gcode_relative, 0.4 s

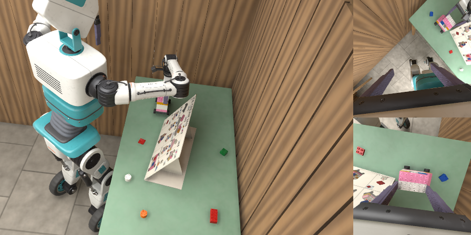R 506 -213 861, 0 0 -100, 83 56 0, 95. L 272 137 1195, 0 0 -100, 0 -100 0, 128. Base. Camera -621 -1004 2182, 58 36 -74, 62 -78 11

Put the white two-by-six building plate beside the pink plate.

T1 G91 G1 X0.0 Y0.0 Z0.0 A0.0 B0.0 C0.0 S108.6
